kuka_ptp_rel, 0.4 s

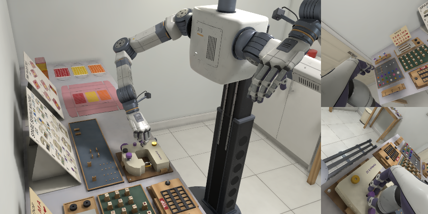R joints 54 39 -90 102 81 -43 -41, 398 -45 80, 0 0 -100, -10 100 0, 8, tips 15 34 124, 24 57 126, 6 57 125, -10 42 56, -22 42 51. L joints -49 75 100 122 96 -102 17, 320 473 535, 0 0 -100, -100 0 0, 96, tips 15 12 123, 21 -106 124, 4 -106 125, -13 -107 122, -28 -104 102. Torso joints 835. Base. Camera 939 921 859, -48 -74 -48, -85 53 4

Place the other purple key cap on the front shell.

R: PTP_REL {A1 -0.80, A2 -0.42, A3 -0.24, A4 -1.21, A5 0.29, A6 0.51, A7 -1.62}
R: GRIP(0.0)
